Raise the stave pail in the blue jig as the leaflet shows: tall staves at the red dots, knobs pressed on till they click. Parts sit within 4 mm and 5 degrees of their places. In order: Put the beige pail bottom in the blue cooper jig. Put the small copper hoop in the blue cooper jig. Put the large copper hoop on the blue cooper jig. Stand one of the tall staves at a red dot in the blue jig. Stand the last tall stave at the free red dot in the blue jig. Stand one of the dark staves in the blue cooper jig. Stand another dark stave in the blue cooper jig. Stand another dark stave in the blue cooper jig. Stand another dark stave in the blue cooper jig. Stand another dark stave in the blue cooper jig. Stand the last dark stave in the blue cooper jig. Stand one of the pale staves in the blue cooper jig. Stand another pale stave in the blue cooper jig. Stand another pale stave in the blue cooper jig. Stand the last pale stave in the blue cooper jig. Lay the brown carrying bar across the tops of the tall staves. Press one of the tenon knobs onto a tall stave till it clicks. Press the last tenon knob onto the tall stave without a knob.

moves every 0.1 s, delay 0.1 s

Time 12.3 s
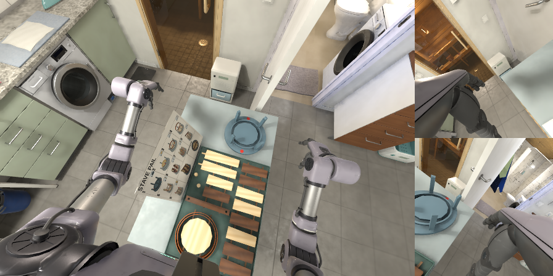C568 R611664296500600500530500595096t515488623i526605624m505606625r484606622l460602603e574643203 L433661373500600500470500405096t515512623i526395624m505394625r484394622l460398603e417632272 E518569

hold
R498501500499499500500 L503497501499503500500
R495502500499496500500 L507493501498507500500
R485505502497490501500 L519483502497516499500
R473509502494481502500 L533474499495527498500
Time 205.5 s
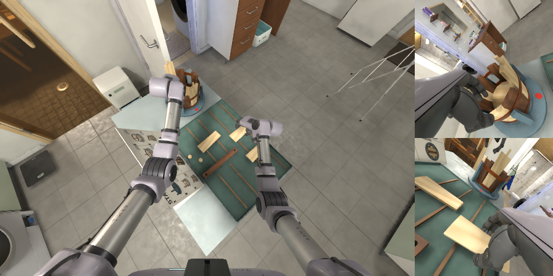C568 R549691343494600505438493578042t515518624i523576625m505576625r489540562l473537556e556639246 L460654379492599512484510402043t515482624i523424625m505424625r489459563l473462556e462618271 E500569

R462464543509511517500t502517497i499490499m500490498r500500497l500500498 L517478500489475474500i500498500
R462462543510511518500t501514497i499492498m500492498r500501497l500500498 L517477500489475475500t500501500
R462460541509511519500t501512498i500493499m500493499r500501497l500501498 L517476500488474475500
R465458538508511519500t501511498i500494499m500494499l500501498 L516476500488474477500
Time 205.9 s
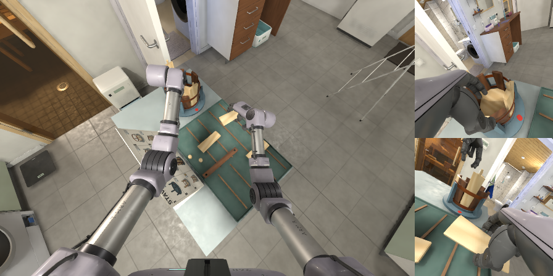C568 R533676362472594520455469584043t515517624i523575625m505575625r488541558l473537554e550634254 L469644379527596500522494403049t515485624i523421625m505421625r489460566l473462559e463612276 E500569

R466455537508511520500r500501498 L515474500487473478500
R465452535508510521500l500501499 L514473498486472479500
R467452533508509520500t501513498r500501499l500501499 L513473498486472480500
R469450530507509521500t501514498i500493499m500493498r500501499 L513473498485472481500
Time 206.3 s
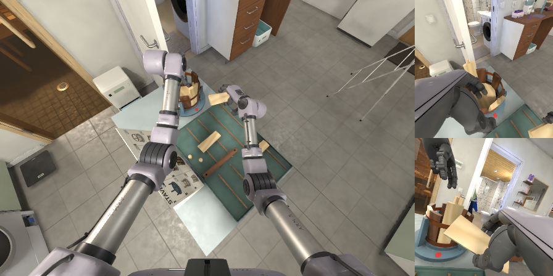C568 R517656378450579535479450584044t515517624i523576625m505575626r488542556l473539552e543628261 L476633378556583500551465422050t515485624i523421625m505421625r489460566l473462559e464605280 E500569

R473453526506508520500t501515498l500501499 L513475499485473483500
R481466518504505514500 L516485502489479487500
R489481509503503508500 L519497505492487492500
R497493503t501514498 L516504505496494496500
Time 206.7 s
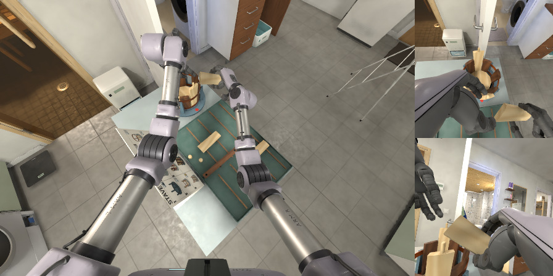C568 R507639388437563545500442581043t515517624i523576625m505575625r488543555l472540551e539623266 L483624379572569508563440450050t515485624i523421625m505421625r489460566l473462559e466599283 E500569

L511504504
L505503502
L501501501
hold
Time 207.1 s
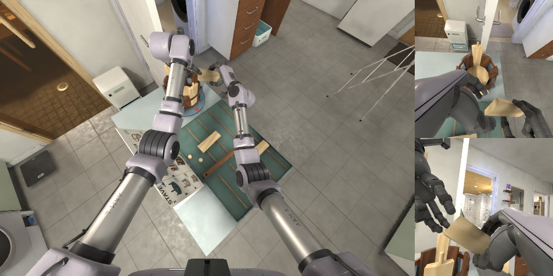C568 R506638388437562547502441581043t515517624i523575625m505575625r488543555l472540551e538623266 L487626380573568509563438454050t515485624i523421625m505421625r489460566l473462559e467597284 E500569

hold
hold
L502501500500499500500t500498500i500502500m500501500
L505503500t500494500i500505500m500505500
L508505502500499500500t500491500i499508500m500508500
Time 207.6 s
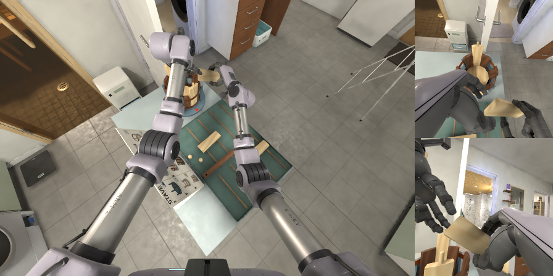C568 R506638388437562547502441581043t515517624i523575625m505575625r488543555l472540551e538623266 L488626380573567510563438454046t515484624i523423625m505422625r489460566l473462559e468597283 E500569

L508506503500499500500t500489500i499510500m500510500
L508505504t500490500i499511500m500511500
L507504503t500490500i499511500m500511500
L505503502t500490500i499506500m500510500
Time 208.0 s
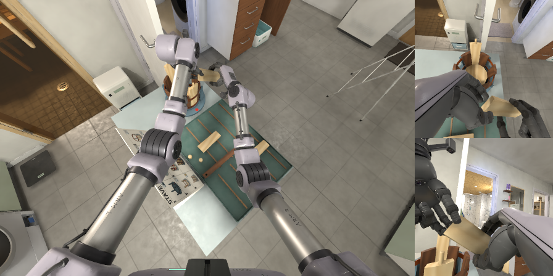C568 R506638388437562547502441581043t515517624i523575625m505575625r488543555l472540551e538623266 L491629382573567510564438455020t515471624i522436626m505435625r489460566l473462559e469595284 E500569

L503502502t500497500i499506500m500504500
L501501501t500497500m500504500
Rt502513498i500494499m500494498 Lt501490497i500506498m500505498r500500499l500500499
Lt503478492i499510496m500509496r500500497l500500497
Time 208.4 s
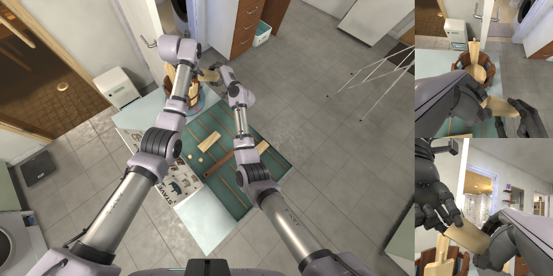C568 R506638388437562547502441581043t514517624i523575625m505575625r488543555l472540551e538623266 L492629382573567510564438455012t515467625i522441626m505441625r489460565l473462559e469594284 E500569

Lt503475489i499511495m500510494
Rt502515498i500493499 Lt503480492i499509496m500509495r500500497 B501501500
Li499511497m500510496r500500497l500500498 B504507500
Lt503479492i499512496m500511495l500500498 B511518500
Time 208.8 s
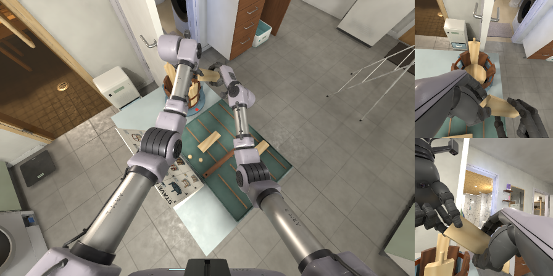C568 R506638388437562546501441581043t515517624i523575625m505575625r488543555l472540551e538623266 L492629382573567510564438455009t515465624i522441625m505440625r489460561l473462556e469594284 E500569

Lr500500497l500500498 B519531501
Lm500511496l500499498 B526542501
Lt503481493i499511496m500510496r500499497l500499498 B530549501
B531551501
